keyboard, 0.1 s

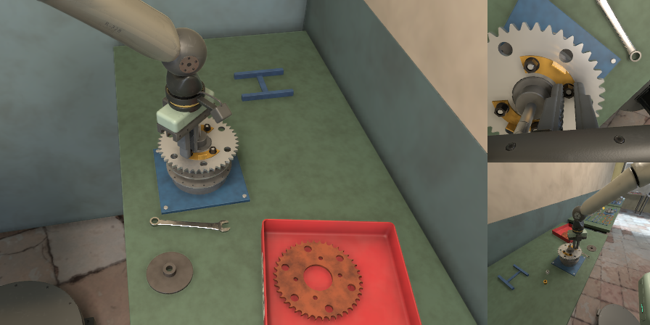R -80 655 653, 0 100 0, -58 0 -81, 11. Camera 777, 3 73 69, 100 -4 0

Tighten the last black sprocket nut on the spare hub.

> e12 x11
